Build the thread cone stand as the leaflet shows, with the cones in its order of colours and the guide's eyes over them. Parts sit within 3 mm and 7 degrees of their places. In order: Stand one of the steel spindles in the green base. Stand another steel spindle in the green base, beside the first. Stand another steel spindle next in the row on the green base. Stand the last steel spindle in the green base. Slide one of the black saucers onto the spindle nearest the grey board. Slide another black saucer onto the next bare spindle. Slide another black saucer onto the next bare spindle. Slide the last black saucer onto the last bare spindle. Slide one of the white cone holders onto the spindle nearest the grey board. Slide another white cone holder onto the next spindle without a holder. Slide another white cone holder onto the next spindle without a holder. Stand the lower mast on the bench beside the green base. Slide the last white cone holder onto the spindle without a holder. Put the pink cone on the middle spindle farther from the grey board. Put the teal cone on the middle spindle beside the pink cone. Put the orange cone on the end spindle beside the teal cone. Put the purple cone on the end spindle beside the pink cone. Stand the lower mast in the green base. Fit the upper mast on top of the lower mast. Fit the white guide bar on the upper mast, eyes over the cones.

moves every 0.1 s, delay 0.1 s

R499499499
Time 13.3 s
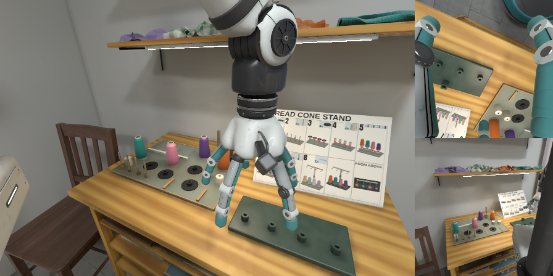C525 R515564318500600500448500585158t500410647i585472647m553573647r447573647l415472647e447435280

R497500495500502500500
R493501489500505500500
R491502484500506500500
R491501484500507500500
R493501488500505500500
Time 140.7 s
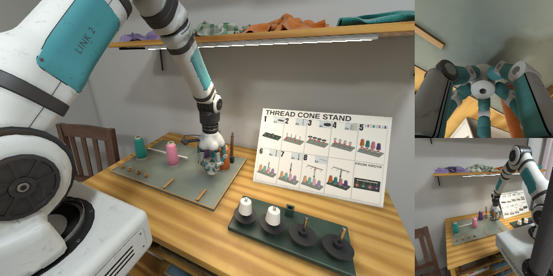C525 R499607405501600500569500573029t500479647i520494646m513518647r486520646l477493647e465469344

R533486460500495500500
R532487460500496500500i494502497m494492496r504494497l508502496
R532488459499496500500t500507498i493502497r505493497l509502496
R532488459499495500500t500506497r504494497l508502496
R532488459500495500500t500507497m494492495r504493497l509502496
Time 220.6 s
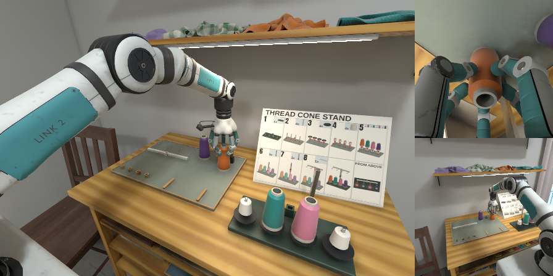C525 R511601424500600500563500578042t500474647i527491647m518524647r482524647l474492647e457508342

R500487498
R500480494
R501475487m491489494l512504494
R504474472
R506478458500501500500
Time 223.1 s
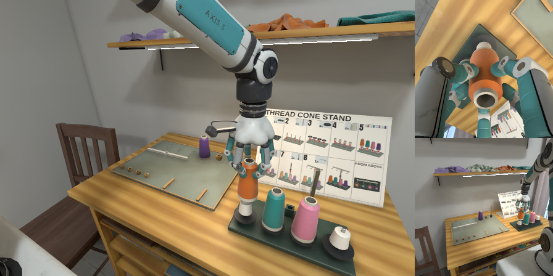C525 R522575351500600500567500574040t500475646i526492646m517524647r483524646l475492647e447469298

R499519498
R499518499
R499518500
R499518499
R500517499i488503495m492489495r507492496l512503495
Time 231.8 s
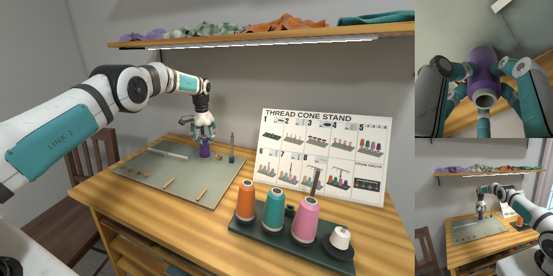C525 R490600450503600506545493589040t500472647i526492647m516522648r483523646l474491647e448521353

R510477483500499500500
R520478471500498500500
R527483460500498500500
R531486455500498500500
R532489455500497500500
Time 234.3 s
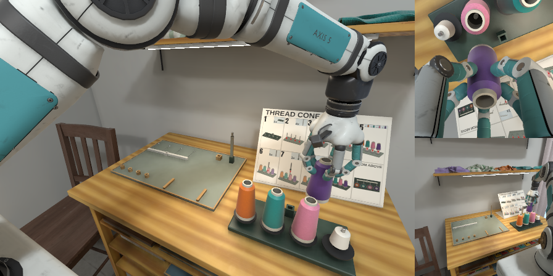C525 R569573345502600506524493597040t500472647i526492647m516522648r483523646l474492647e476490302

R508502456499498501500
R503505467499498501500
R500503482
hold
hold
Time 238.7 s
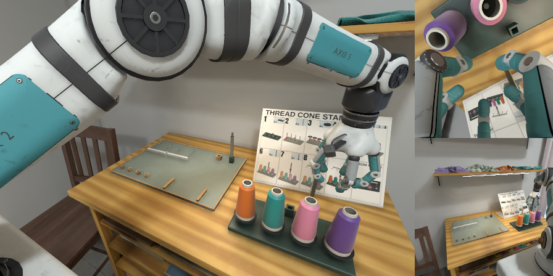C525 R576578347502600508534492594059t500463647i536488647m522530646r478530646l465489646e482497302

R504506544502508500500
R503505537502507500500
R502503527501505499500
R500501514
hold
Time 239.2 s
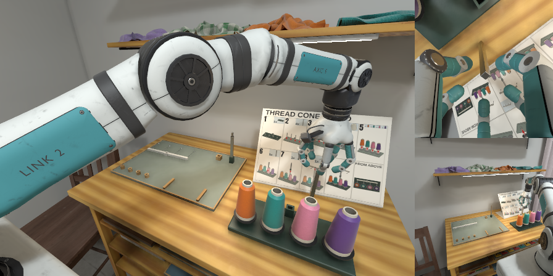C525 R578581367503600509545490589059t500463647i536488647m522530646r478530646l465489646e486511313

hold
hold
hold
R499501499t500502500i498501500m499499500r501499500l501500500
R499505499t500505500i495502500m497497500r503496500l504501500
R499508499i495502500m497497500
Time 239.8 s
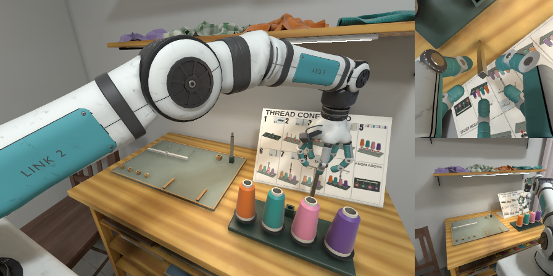C525 R578582367504599510545490589058t500463647i535488647m522530646r478530646l465489646e486512313

R499510500t500505500i495502500m497497500r503496500l504501500
R499512500t500505500i495502500m498496500r503496500l504501500
R499513500t500505500i495501500m498496500r503496500l504501500
R499513499t500505500i494501500m498496500r503496500l504501500
R499513499t500505500i494501500m497496500r503496500l504502500
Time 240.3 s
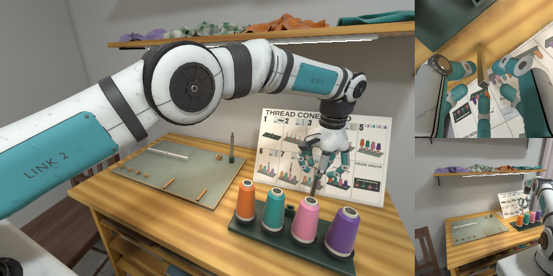C525 R578588368504599510545490589044t500472647i528491647m518525646r483524646l470490646e486513314

R499512499t500505500i494502500r503496500l504502500
R499510500t500505500i494502499m497496500r503496500l504502500
R499508500t500505500i494502499m497496500r503496500l505501500
R499506500t500505500i495502500m497496500r503496500l505501500
R499504499t500505500i496502500m497496500r503496500l505501500
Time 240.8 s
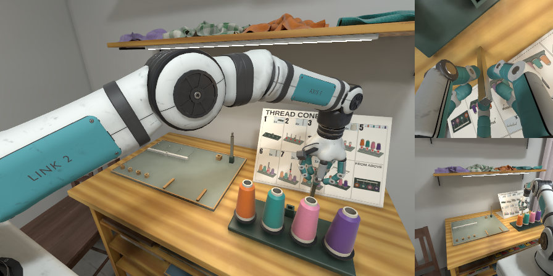C525 R578595368504599510545490589029t500479647i519493646m514520647r487519647l476493647e487515314

R498502499t500505500i496502500m497496500r503496500l505502500
Rt500505500i495502500m497496500r503496500l505502500
Rt500505500i495501500m497496500r503495500l505502500
R499499499t500505500i495501500m497496500r503495500l505502500
Ri494502500m497496500r502497500l505502500
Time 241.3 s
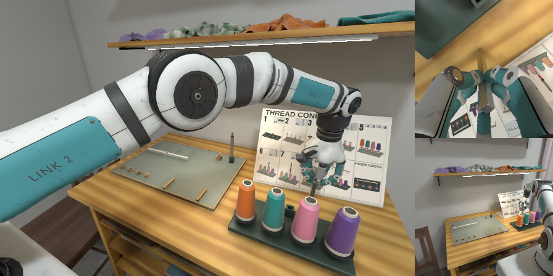C525 R578596368504599510545490589015t500487647i513496647m510514647r491513647l483495647e487515314

Rt500500499i499500499m497495500r501499499l505502500
Rm500499499
Rt500506498i492502496m497495497r505493496l505501497
Rt500510496i487504493m494492494r507490494l509502494
R499497500t500510495i486505492m493491493r508489493l510502493
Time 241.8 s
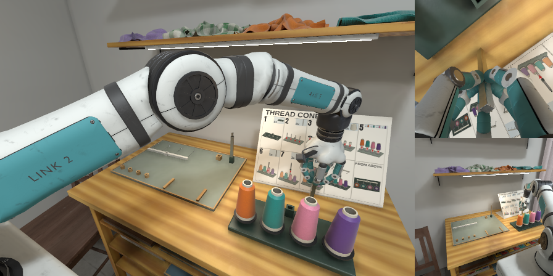C525 R578597367504599510545490589012t500488647i513496647m509512647r491512647l487497648e487515314

R499491500m494490494
R499482500l510501494
R499472499i487504493
R497466498500501500500
R486469492500503500500
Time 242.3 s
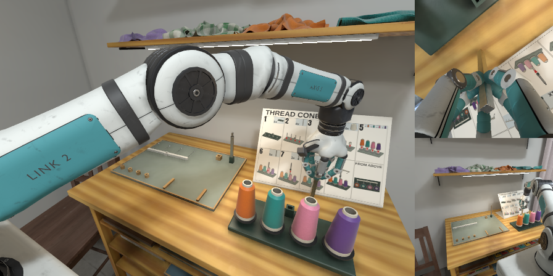C525 R578590368504599510545490589010t500489647i512496647m508511647r492511647l488497646e487514314

R473478485499505501500t500510495i485505492m494489493r508489493l511500494
R462488480498507501500r509489493l512500494
R458497478498508501500i485505491
R464501481498507501500
R473502485498505501500
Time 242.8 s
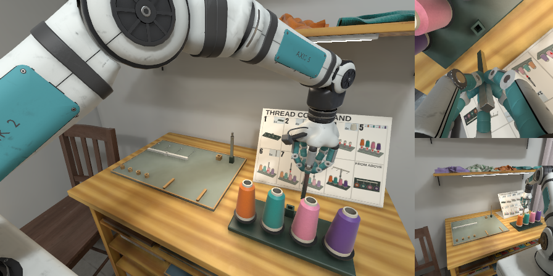C525 R564581360504600507554492584010t500489647i512496648m508511647r492511647l488497646e475492308

R485502492498503501500
hold
hold
hold
hold
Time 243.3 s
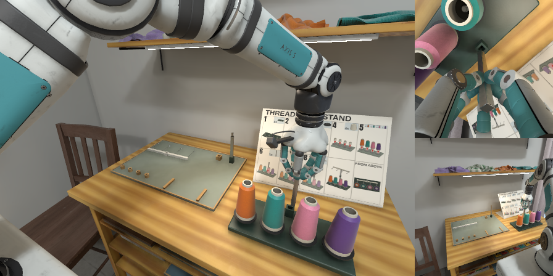C525 R557582356503600505558494581010t500489647i511496648m508511647r492511647l488497646e470487306

R497500498502500500500
R496501497503499501500
R496501496503499501500m495488493r508490493l512499493
R497501497
R498502499
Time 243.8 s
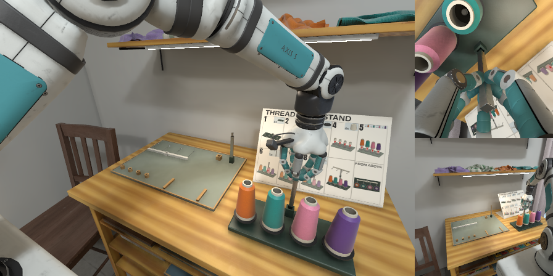C525 R556583355502600508557492582009t500489647i511496648m508511647r492511647l488497646e470486305

R499503500
R499505499
R499505499
R500504499
R500504499
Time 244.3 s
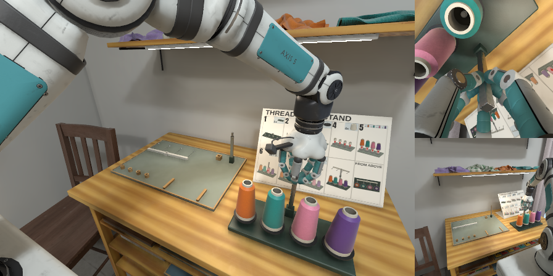C525 R556585355502600508557492582009t500489647i512496648m508511647r492511647l488497646e470486305

R499504499t500511494i484505490r507491494l511498494
R499505499
R499505500
R499505500
R499504499
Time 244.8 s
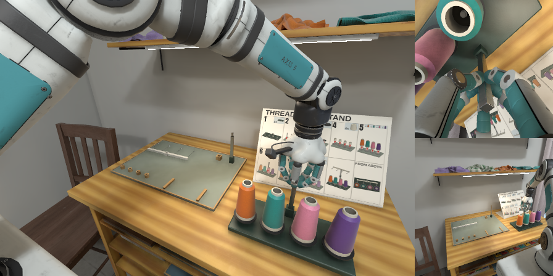C525 R556588355502600509557492582009t500489647i511496648m508511647r492511647l488496646e471487305

R499504499
R499505499
R499505499
R499503499
hold
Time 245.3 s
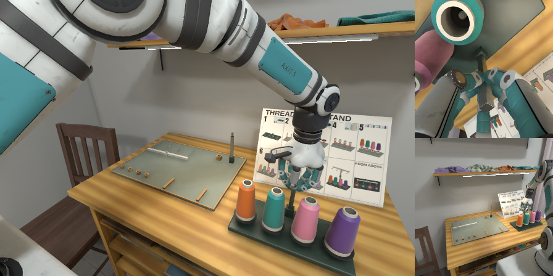C525 R556591355502600508557492582009t500489647i511496648m508511647r492511647l488496646e472488306

hold
R499499500t500510494i485505491m496490494r507493495l510499495
R499500500t500505498i493502497m498495498r503497498l505499498
Rt500499500i501500500m500501500r499500500l500499500
R499498499l499500500
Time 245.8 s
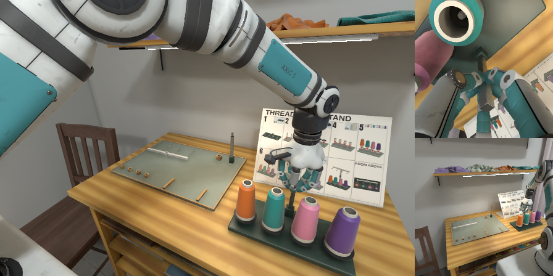C525 R556592355502600509557492582010t500488648i512496648m508511647r491511647l488496647e472488306

R499498499m501500500r500501500
R499496499t500499499i500500499m501500499r500501499l499500499
R499492499t500498499i501499499m502501499r499502499l498499499
R499487499t500494499i506498499m504505499r497504499l495498500
R499481500t500491500i509497499m505507500r496506500l492497501
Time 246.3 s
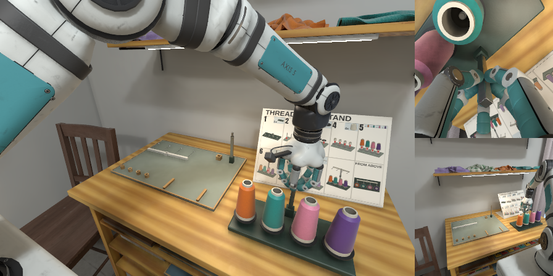C525 R556590355502600508557492582015t500485647i514495647m509513646r490513647l485496646e472488306

R499476500t500490500i510497500m506508501r495508500l490496501
R499471500i507498500
R499469502m502503500r498503500l496498500
R494473515499499498500l499500500
R488481530497497497500
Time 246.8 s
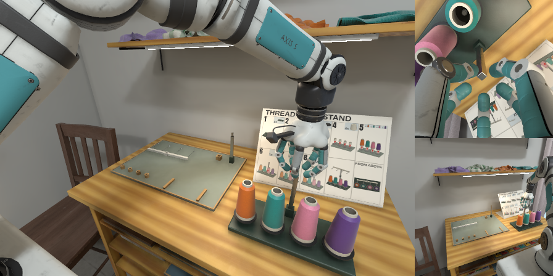C525 R556576356502600508557492582035t500475647i524492647m515521647r485521647l475492647e469484304

R483495542496496496500
R480509546495496496500
R478514547495496495500
R476513546496496494500m500499500
R474509546496495493500
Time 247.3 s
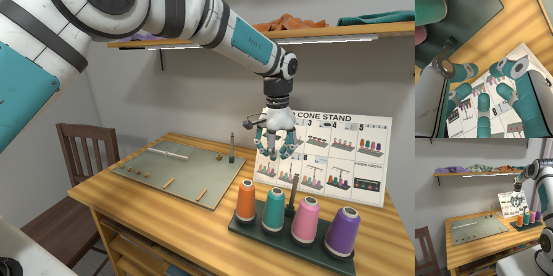C525 R546578379510599500551495586035t500474647i524492647m515521646r485521647l476492647e465487315

R473508546496495492500
R474511546496496493500
R477513546496497494500
R482510548496497495500
R487505550497497495500
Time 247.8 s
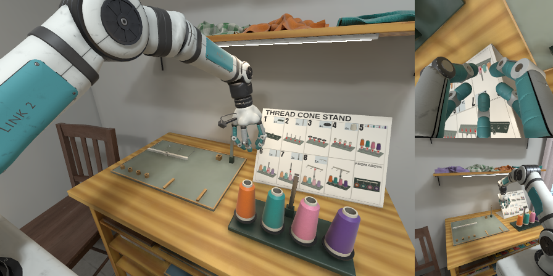C525 R533584404522597493544496590035t500474647i524492647m515520646r485521647l476492647e459493329

R491495547498496495500
R493486543499495496500
R488483541501494498500
R479486540502492500500
R477492531503491502500
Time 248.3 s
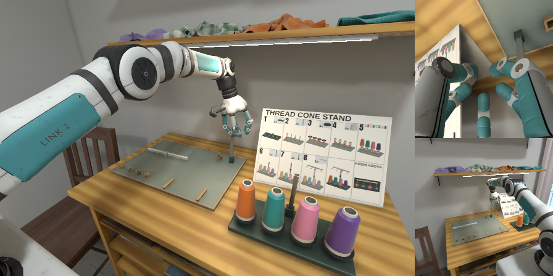C525 R527580429529595493535496594035t500474647i524492647m515520646r485521647l476492647e457512344

R481499518503490503500
R490501506503493503500
hold
hold
hold
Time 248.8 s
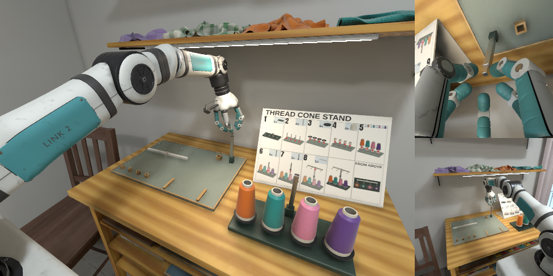C525 R520579437526597500524493597035t500474647i524492647m515520646r485521647l476492647e454515347

R500499499
hold
hold
R501512498t500503500i497501500m498499500r501498500l503501500
R501525499t500505500i495502500m497497500r503496500l505501500
R501534499t500505500i495502500m497497500l505501500
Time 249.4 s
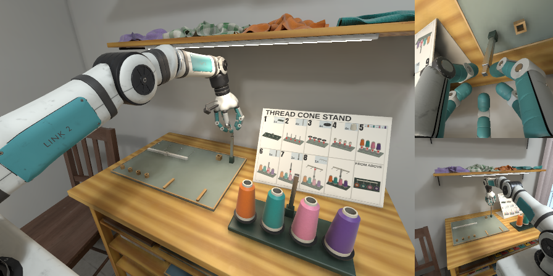C525 R520581437526597500524493597034t500475647i524492647m515520646r485520647l476493647e455515347

R501534499t500505500i494502500m497496500r503496500l505502500
R501527498t500505500i494502500m497496500r503496500l505502500
R500518498t500505500i494502500m497496500r503496500l505502500
R500508499t500505500i494502500m497496500r503496500l506502500
Rt500505500i494502500m497496500r503496500l506502500
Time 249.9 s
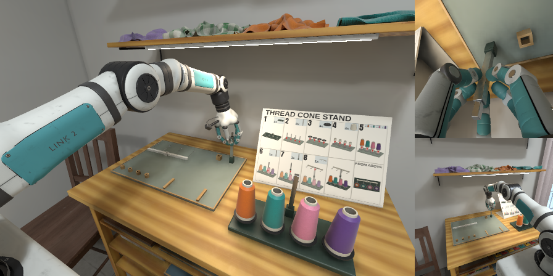C525 R521596437526597500525494597019t500483647i516495647m511515647r489515647l483495647e455520349

Rt500506500i493502499m497496500r503496500l506502499
Rt500504500i498500499m497495500r504495500l502500499
R500499498t500502498i495501497m498498498r502497498l505501497
Rt500505496i490502494m496494495r504493494l510503494
Rt500509494i486504492m494491493r506490492l514504492
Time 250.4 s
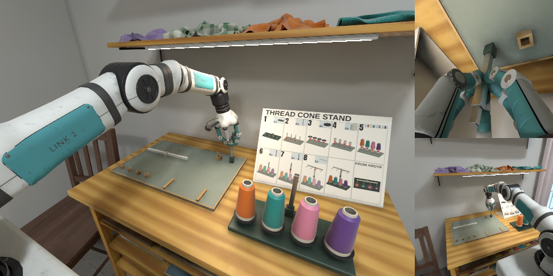C525 R521597437526597500524493597011t500487648i512497648m508511648r492511648l486496648e456520349

Rt500510495i485504492m493490493r507489493l515505492
hold
Rt500509495
R501498498i486503492r506489493
hold
R501499498
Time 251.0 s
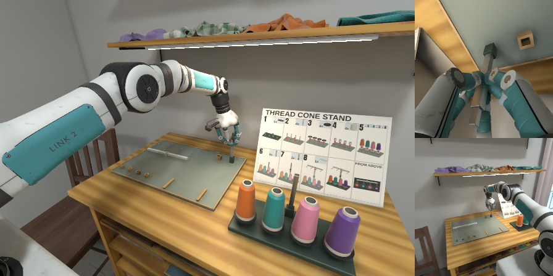C525 R521597437526597500525493597009t500488647i511498647m507511646r493511647l487497648e456520349

R501499498
hold
hold
R500493498
R500486498
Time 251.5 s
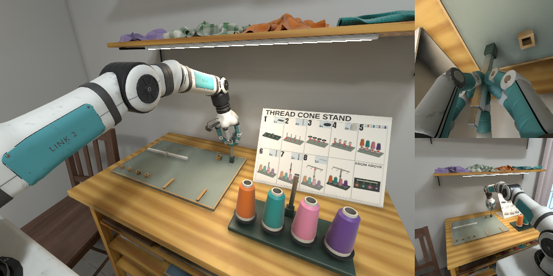C525 R521597437525597500525493597009t500488647i511498647m507511646r493511647l487497648e456520349

R500478499
R501474496i486502492l515504491
R505475483
R510480467501499500500
R513487454
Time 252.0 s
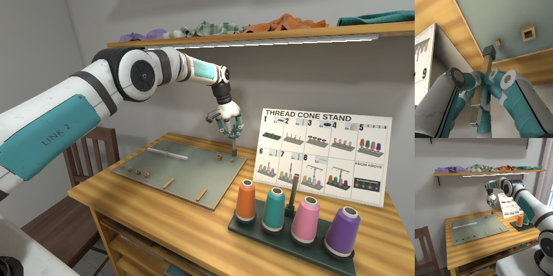C525 R523586432526597500524493597009t500488647i511497647m507511646r493511647l488496647e455513346

R514493449501499501500
R516493448501499502500
R516490448
R516487449501500501500
R517485449502499501500
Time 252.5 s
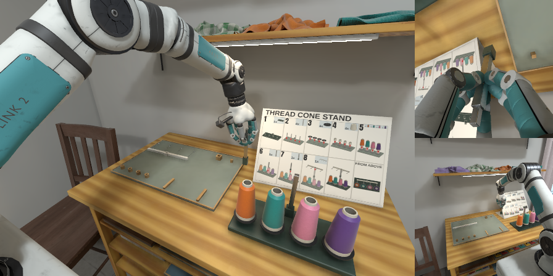C525 R531581406524597503523491597009t500488647i511497647m507511646r493511647l488496647e456491329

R518483450501499502500i486501492m494490494r505489493
R518481452
R519477455500500502500
R521473458500500502500
R524469462499500503500
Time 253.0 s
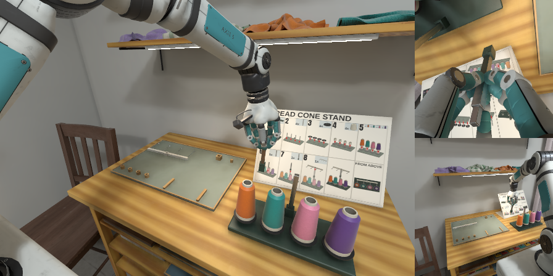C525 R541571381521598505522490597009t500488647i511497647m508511646r493510646l488496647e455479313

R526467465499500503500
R527467466498501503500
R526470466497501503500
R522480469497501503500
R516490473498501502500m495491494r504489494
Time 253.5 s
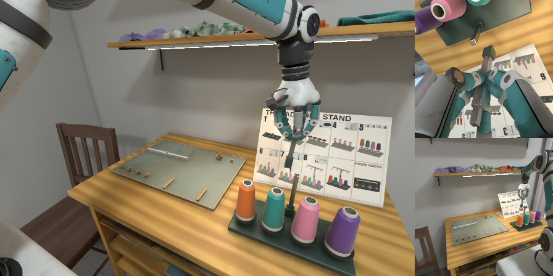C525 R555555362516599502523494597009t500488647i511497647m508511646r493510646l488496647e460478306

R508495484
R502498494499500500500
hold
hold
hold
